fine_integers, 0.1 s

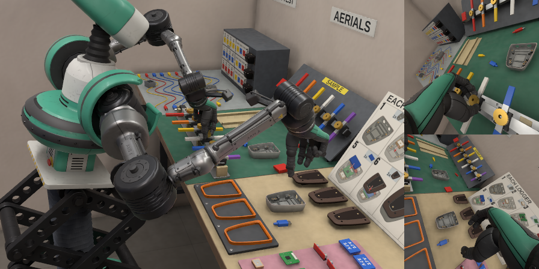R 399 -497 174, 0 0 -100, 91 41 0, 50, tips 15 14 125, 24 79 125, 7 80 125, -10 41 66, -21 40 59. L 405 -63 73, 0 0 -100, -76 -65 0, 16, tips 16 -32 124, 25 -62 126, 6 -62 125, -10 -40 63, -21 -39 57. Base. Camera -245 -1181 670, 45 79 -42, 88 -48 4
39885,-49709,17429,-17042,-26356,21,5022,1461,1425,12459,2356,7913,12535,661,7980,12543,-1034,4056,6558,-2114,3951,5916,40457,-6287,7271,28533,-13113,-14,1580,1586,-3167,12406,2497,-6249,12552,630,-6245,12485,-954,-3983,6282,-2081,-3912,5718,0,0,0

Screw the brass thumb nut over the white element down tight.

39826,-49713,17325,-17045,-26351,35,5037,1478,1478,12476,2360,7907,12538,664,7972,12545,-1038,4059,6509,-2144,3952,5849,40385,-6187,7337,24343,-19841,-23,63,1886,-6167,11106,2120,-4699,11969,506,-4848,11894,-956,-3984,6047,-1981,-3912,5419,-5,16,-3
